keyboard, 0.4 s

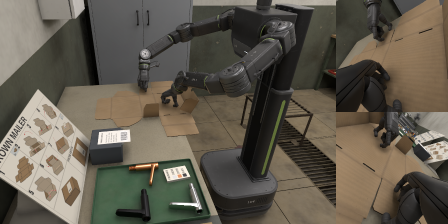R -116 593 1257, 0 100 -6, 0 -6 -100, 30, tips 13 10 91, 13 68 92, 5 37 62, -9 34 55, -18 32 50. L 18 597 1084, 1 100 -1, 83 -1 -56, 28, tips 13 -11 91, 13 -66 91, 5 -37 62, -8 -34 56, -17 -33 50. Base. Camera 1398, 1 51 86, 100 -2 0

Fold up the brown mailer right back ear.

R> d2 r34 s15 x3 thumb 0 1 -1 L> z6
